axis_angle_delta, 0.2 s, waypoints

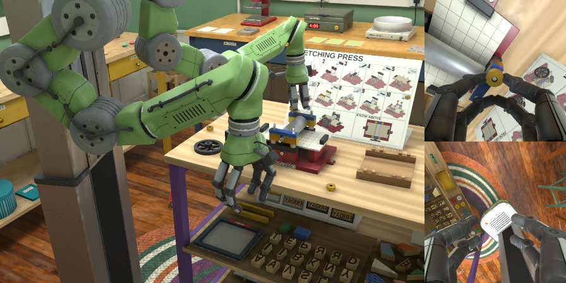R 342 -192 196, 0 0 -100, -65 -76 0, 48, tips 18 -32 146, 18 32 147, -18 32 146, -18 -32 147. L 413 480 137, 11 3 -99, -23 97 0, 18, tips 18 16 146, 18 -18 146, -18 -5 142, -18 5 142. Base. Camera 479 -991 715, -22 87 -43, 97 22 -4

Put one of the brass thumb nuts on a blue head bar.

right position: 0.0 0.0 0.0; gripper: 4.8; thumb: 0.0 -0.1 0.0; index: 0.0 0.0 0.0; middle: 0.0 0.0 0.0; ring: 0.0 0.0 0.0
left position: 0.1 -0.9 -0.1; rotation: 0.00 0.00 -1.00 28.0; gripper: 0.3; thumb: 0.0 -2.2 -1.1; index: 0.0 3.2 -1.6; middle: 0.0 2.0 -1.1; ring: 0.0 -2.0 -1.1
base: 0.0 0.0 0.0
